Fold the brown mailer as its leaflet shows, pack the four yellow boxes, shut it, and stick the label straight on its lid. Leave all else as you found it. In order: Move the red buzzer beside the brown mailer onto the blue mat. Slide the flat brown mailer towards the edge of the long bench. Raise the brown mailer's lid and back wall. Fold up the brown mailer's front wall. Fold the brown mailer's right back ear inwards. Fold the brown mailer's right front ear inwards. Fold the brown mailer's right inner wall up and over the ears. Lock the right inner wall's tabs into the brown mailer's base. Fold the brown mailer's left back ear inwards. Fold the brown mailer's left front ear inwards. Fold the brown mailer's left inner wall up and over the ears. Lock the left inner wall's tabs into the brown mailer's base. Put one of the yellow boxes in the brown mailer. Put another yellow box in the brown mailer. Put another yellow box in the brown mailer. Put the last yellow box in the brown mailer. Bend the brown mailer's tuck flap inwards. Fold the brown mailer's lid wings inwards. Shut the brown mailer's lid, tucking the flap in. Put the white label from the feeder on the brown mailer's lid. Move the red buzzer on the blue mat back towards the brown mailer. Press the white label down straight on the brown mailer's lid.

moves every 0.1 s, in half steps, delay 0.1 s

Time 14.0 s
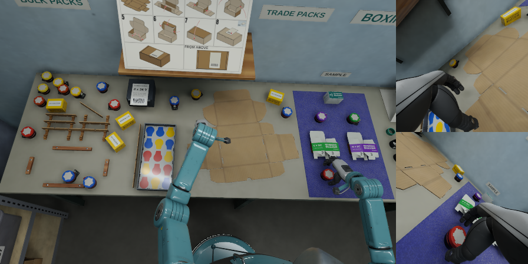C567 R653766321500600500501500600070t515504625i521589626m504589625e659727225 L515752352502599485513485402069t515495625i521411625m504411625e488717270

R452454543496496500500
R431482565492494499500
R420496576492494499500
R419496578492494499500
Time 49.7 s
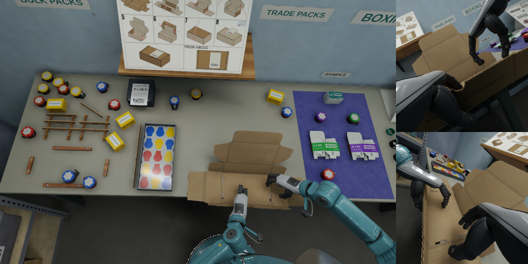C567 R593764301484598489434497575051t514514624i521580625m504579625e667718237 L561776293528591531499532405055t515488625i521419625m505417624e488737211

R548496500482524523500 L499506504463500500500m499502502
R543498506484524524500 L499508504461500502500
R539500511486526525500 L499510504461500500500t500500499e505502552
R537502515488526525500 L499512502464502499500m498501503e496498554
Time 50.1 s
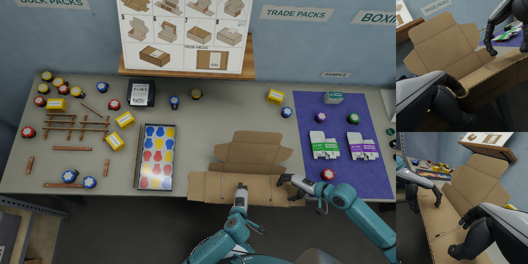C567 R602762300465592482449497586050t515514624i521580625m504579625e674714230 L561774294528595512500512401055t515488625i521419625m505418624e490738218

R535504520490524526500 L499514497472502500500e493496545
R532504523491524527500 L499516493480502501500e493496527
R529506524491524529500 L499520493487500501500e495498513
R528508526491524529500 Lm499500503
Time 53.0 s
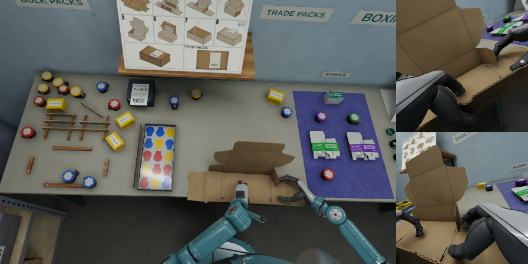C567 R597770302415553504504499600051t515514624i521581625m504579625e666723214 L561772294528596497499497400055t515488625i521419625m504418625e489737228

R442500505i500498500
R465500512 Lt501499500m499495503
R507496509498502499500
R549494502498506499500i500500501
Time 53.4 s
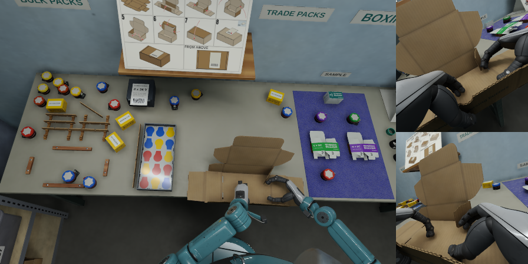C567 R588770302415553503504499600049t515514624i521578625m504579625e662726216 L561772294528596497499497400054t515488625i521419625m504418625e489737228

R584492495500508500500
R601492484500510500500 Lt500500499
R602496465500514500500i500501500
R577498447500518500500i500501499
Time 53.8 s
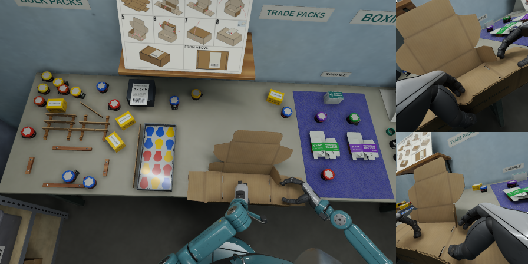C567 R605768300416553509510500599050t515514624i521578626m504579625e670720212 L561772294528596497499497400054t515488624i521419625m504419625e489737228

R533504434500520500500
R493508441500516500500
R465508473501512503500e522478511 Lt500500501
R458508503501508503500 Lm499495503
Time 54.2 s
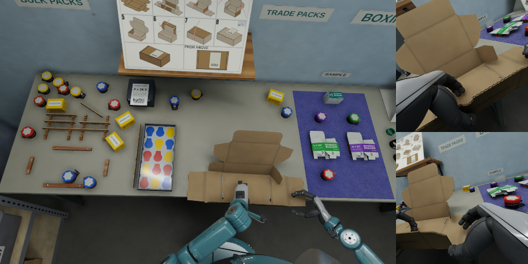C567 R610769288418553520523500597050t515514624i521579625m504579625e672714197 L561772294528596497499497400055t515488624i521419625m504418625e489737228

R471510523498506499500
R487508542
R494504558498498499500
R484500561500490500500
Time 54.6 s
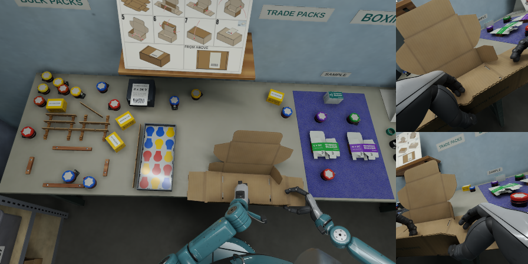C567 R605770294418553522526500597050t515513624i521579625m504579625e679710211 L561772294528596497499497400055t515488625i521419625m504418625e489737228

R477498553500482500500
R474500537500472500500t500502500 Lm499494502
R473500524500468500500t500503501
R469500513500474500500
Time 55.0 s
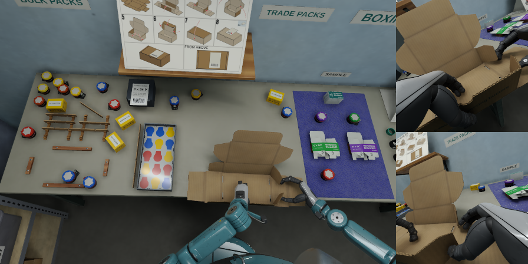C567 R601770303416553509511500599051t515513624i521579625m504579625e676713222 L561772294528596497499497400055t515488625i521419625m504418625e489737228

R461500510500484500500 L499522493
R455500506500492500500t501502500
R455500504
R461500502
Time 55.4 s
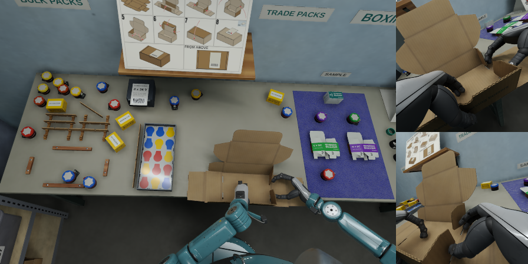C567 R592770304415553500500500600048t514515625i521579625m504579625e674715228 L561772294528596497499497400055t515488625i521419625m504418625e489737228

R467502502t501500500
R473502502
R480502501t501499500i500501501 Lt499500499
Lm499495503
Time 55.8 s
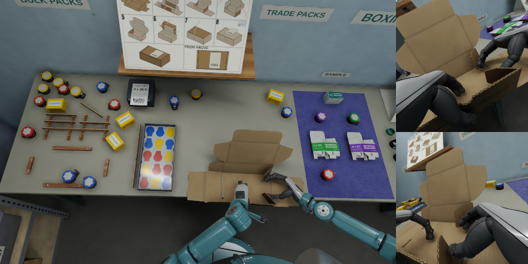C567 R586770305415553501500499600048t515516625i521579625m504579625e674712237 L561772294528596497499497400055t515488625i521419625m504417625e489737228

Rt501498500
R499500502 Lm500496503
hold
Rt501498500
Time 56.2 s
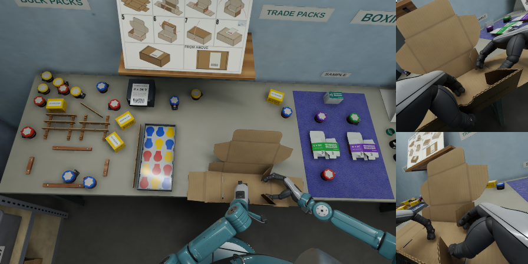C567 R585770304415553501500500600049t515515625i521580626m504579625e673712238 L561772294528596497500497400055t515488624i521419625m504418625e489737228

Lt500500501
Ri500500499
Lm499496503
Lt501499500
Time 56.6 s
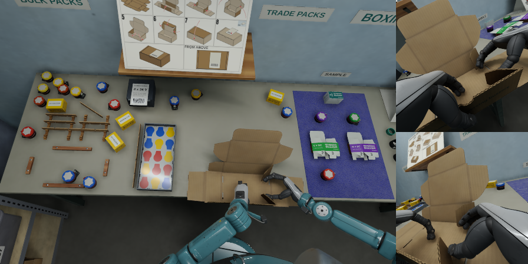C567 R585770304415553501500499600049t516515625i521579625m504579625e673712238 L561772294528596497500497400056t515489624i521419625m505418625e489737228

Rt500498499i501500500
hold
Lt500499500m498496503
Ri500501500
hold
Rt500499501 Lt500499500
R499502502
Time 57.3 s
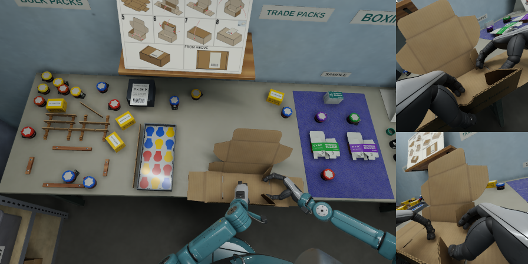C567 R585770304415553501500500600050t515514624i522579625m504579625e673712238 L561772294528596497499497400055t515488624i521419625m504418626e489737228

Ri499501501
hold
Lm499496502
Ri500501500
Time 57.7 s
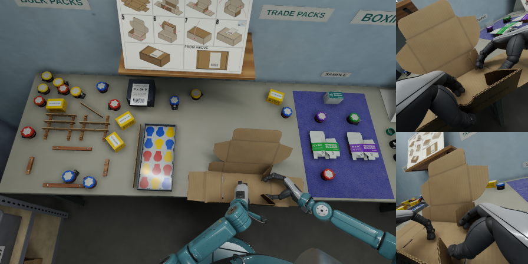C567 R585770305415553501500499600050t515514624i521579626m504579625e673712238 L561772294528596497499497400055t515488624i521419625m504418626e489737228

R502502501t500497500i500504500m500503500
R513500501t500496500i500505499
R530500501
R552502499t500496500
R572502498i500502500
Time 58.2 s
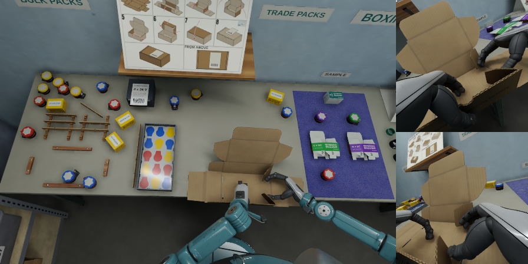C567 R588770305415553500500499600056t515511624i521583625m504582625e674713235 L561772294528596497499497400055t515488624i521419625m504418625e489737228

R588496490499506502500t500499500i500501500
R597486483500512504500t500501500i500499500m500499500
R594482475507518505500t500502500 Lm500496502
R586482474517520505500t500510499i500494500m500497499
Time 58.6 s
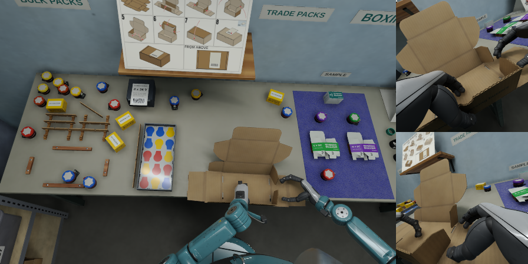C567 R605768302415552503504500600058t515509624i521584625m504582625e674715218 L561772294528596497499497400055t515488624i521419625m504418625e489737228

R570488476526520504500t500503500i500497500m500499500e451528401
R556496479532520502500t500507500i500495500m500497500
R543502485534518501500t500498500i500500501m500501500
R536504486534516501500t500498500i500501500m500501500 Lm499497503
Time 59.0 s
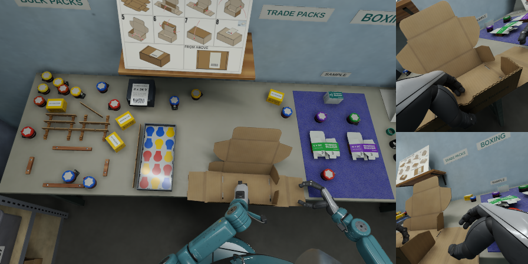C567 R620765297415548524518484597049t515515624i521580625m504580625e666720198 L561772294528596497499497400055t515488624i521419625m505418625e489737228

R530504488535516499500
R529506488535516499500
R528506490537514500500
R528504490537514500500
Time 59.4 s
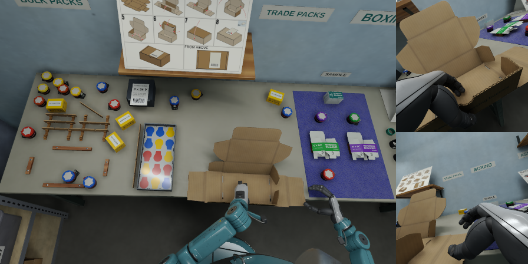C567 R628766295420539545529460587051t515514624i521580625m504580625e647729190 L561772294528596497500497400055t515488624i521419625m505418625e489737228

R528508490534514501500 Lm498497502
R528512490532514500500
R523524492529512499500
R515540495522510500500
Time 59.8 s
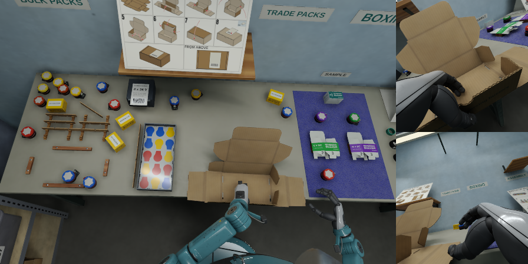C567 R634767293425526561537439571052t515514624i521581625m504580625e636734195 L561772294528596497499497400055t515488624i521419625m504418625e489737228

R509546499513506501500
R504540501
R499528502 Lm499497503
hold
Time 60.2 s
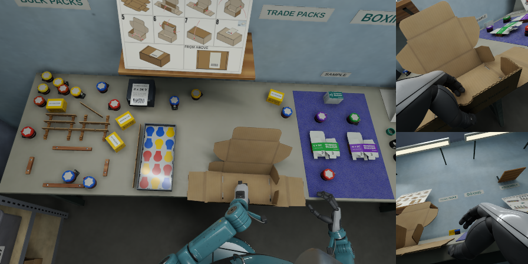C567 R636774292429519567540432561052t515514624i521581625m504580625e634736205 L561772294528596497499497400055t515488624i521419625m504418625e489737228

hold
hold
hold
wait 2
R501502503
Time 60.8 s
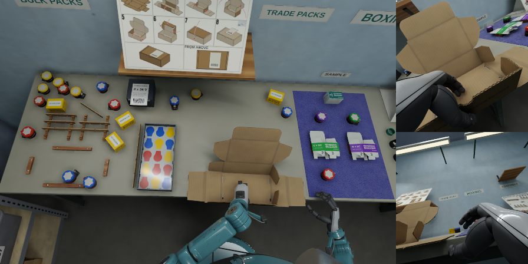C567 R636776292428519567540432562052t515514624i521581625m504580625e634736206 L561772294528596497499497400055t515488624i521419625m504418625e489737228

Lt499500500
R501502503
hold
hold
hold
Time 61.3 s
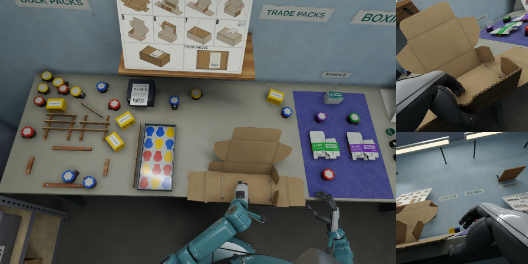C567 R636776292428519567540432562052t515514624i521581625m504580625e634737206 L561772294528596497499497400055t515488624i521419625m504418625e489737228

hold
Re483504506
Re471508512 Lt500500501
Re470506516 Lt501500501m500496502
R488502504500500504500
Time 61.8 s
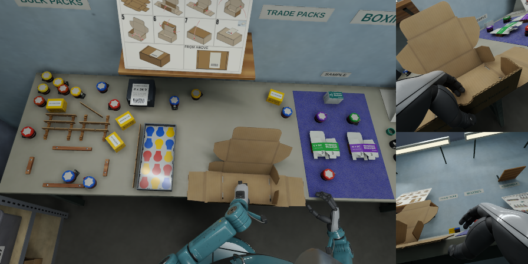C567 R636776292428519567540432562052t515514624i521581625m504580625e631737208 L561772294528596497499497400055t514489625i521419625m504418625e489737228

R474502505501502509500
R461502506499504514500 Lt500502499i500501500m499498501
R456500508494504519500 Lt500496499i500504500m500502500
R468494511483502521500 Lt500489499i500508500m500504500
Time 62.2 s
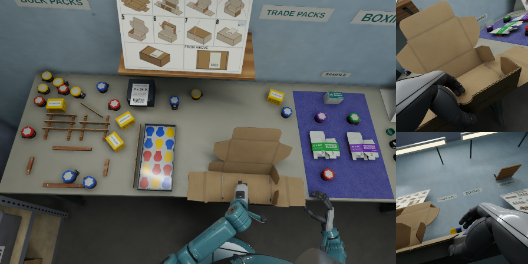C567 R630776293428514568546436561052t515514624i521581625m504580625e625738209 L561772294528596497499497400056t515489625i521419625m504418624e489737228

R486488509471500519500e481494449 Lt501488499i500508499m500505500
R497484507465496518500 Lt500495499i500503499m499503501
R500484506465496518500 Lt500495499i500502500m499506501
R500484511467496519500 Lt500497500i500499501
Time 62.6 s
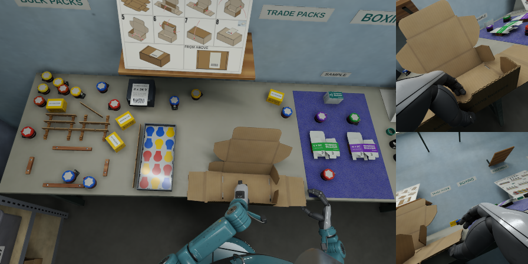C567 R627774295425517564553457573052t515513624i521581625m504580625e621737201 L561773294528596496499496400048t515485624i521427624m505417623e489737228

R498484510467494519500 Lt500498500i500499501m499506502
R495484513467492517500 Lt500499500i500498500m499505502
R491482516467490517500 Li500498500
R488482519467486519500 Lt500499500
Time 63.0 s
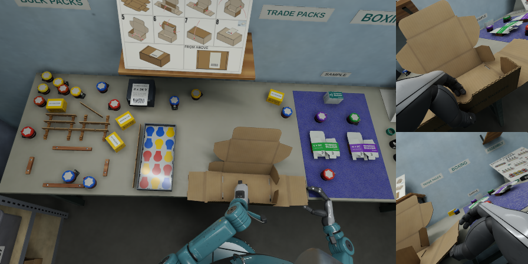C567 R626771297420522556553483583052t515513624i521581625m504580625e626735193 L561773294528596496499496400050t515486624i521425625m505418624e489737228

R485482522468484520500 Lt500499500m499504501
R481482525470482520500 Li500499500
R476480529473482519500 Lt500499500
R471480534471480519500t502500500e587478546
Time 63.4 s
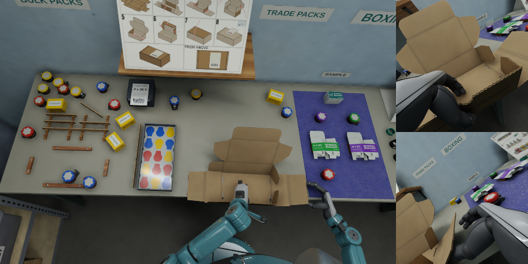C567 R622767301411521540543509590052t514513624i521581625m504580625e642731193 L561773294528596496499497400051t515487624i521424625m505418624e489737228

R465482538471480519500e583476561 Lt500499500
R463484543472480517500e570478573
R459486548473480515500t503500500e549482582
R458486550474478511500e533486589
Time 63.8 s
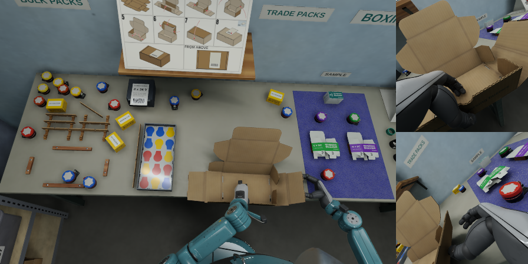C567 R615763308404515523527531591052t514513624i521581625m504580625e659727205 L561773294528596497499497400052t515488624i521423625m505418624e489737228

R458488552476478506500t503501501
R458490552480478503500
R458492552480478501500
R460494542483480500500t501501500
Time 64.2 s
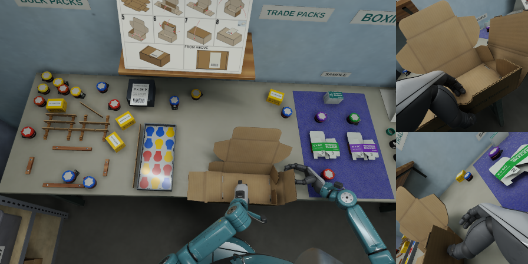C567 R606760318401513504510547588052t516513625i521581625m504580625e663724223 L561773294528596496499496400052t515488624i521423625m505418624e489737228

R461496532483484500500
R461498521484486502500t500501500
R463498517485484505500
R469502513489480511500t499500499
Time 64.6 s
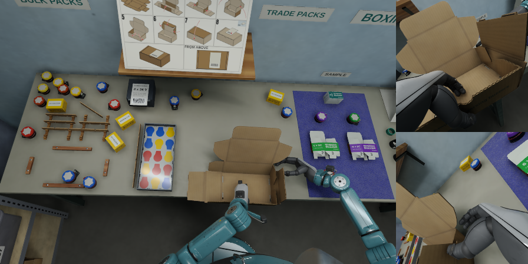C567 R598759324401511490498557582052t516514625i521581625m504580625e660723238 L561773294528596496499496400052t515488624i521423625m505419624e489737228

R477504510493478519500
R481504499494480521500
R486504488496484516500
R487502473499492508500
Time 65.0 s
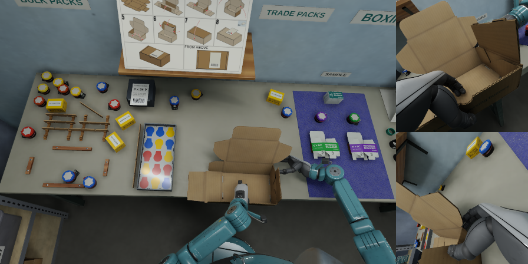C567 R593759324403497476479560577052t516514624i521581625m504580625e652724248 L561773295528596496499496400052t515488624i521423625m505419624e489737228

R491500464
R489502468503504493500
R487502478507512483500t499500501
R484502485512518477500m500498500
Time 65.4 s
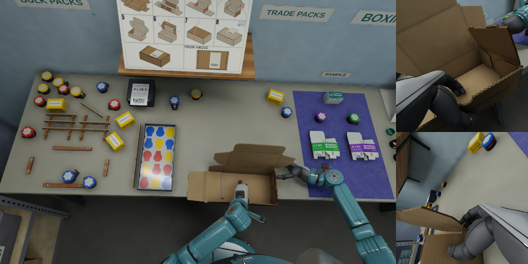C567 R591759319403499475480560578053t516513624i521581625m504581625e654725244 L561773294528596496499496400052t515488624i521423625m504419623e489737228

R482502486513520473500
R482504486516520470500t498501500
R486506488516520470500m500499500
R491506490512524470500t498505499i500497500
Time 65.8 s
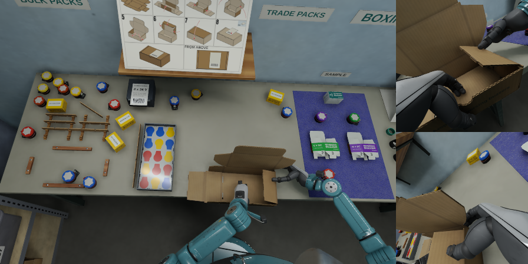C567 R589760317403520490502553585054t517512625i521581625m504581625e660724235 L561773294528596496499496400052t515489624i521423625m504419623e489737228

R496504494504526474500t498509499i500495500m500497500
R499500497499530476500t498510499i500494500
R506500502496532479500t498510499i500495500m500496499
R509500504494536478500t498507500i500498500
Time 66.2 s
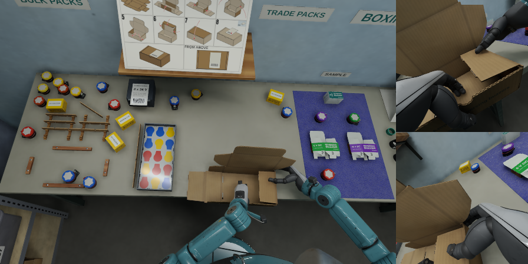C567 R588761317408538508527549583048t517515624i521575625m505581626e663723230 L561773294528596496499496400052t515488624i521423625m504419623e489737228

R511500504494536478500m499496500
R509500504493534480500t498504500i500501500
R508500501492530482500t498502499i500504500m500501500
R507502488492522488500t497498500i500506500m500503500
